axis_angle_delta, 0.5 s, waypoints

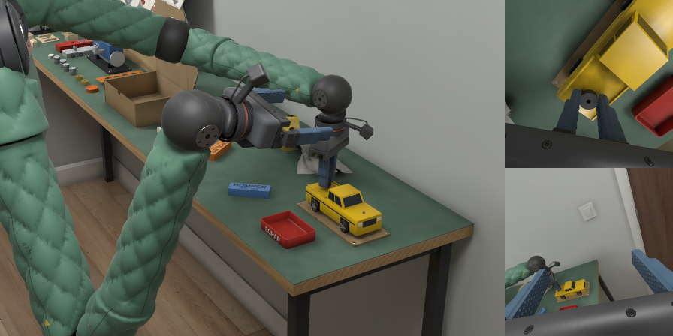R 537 -464 442, 92 33 -20, 29 -93 -21, 110. L 792 -11 76, -2 1 -100, -77 -64 1, 22. Base. Camera 71 -1605 935, 29 85 -43, 95 -32 0

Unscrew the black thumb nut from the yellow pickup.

right position: 0.0 0.0 0.0; rotation: -0.88 0.47 -0.04 0.1
left position: 0.5 0.0 0.2; rotation: 0.01 -0.04 1.00 29.3; gripper: 1.2
base: 0.0 0.0 0.0
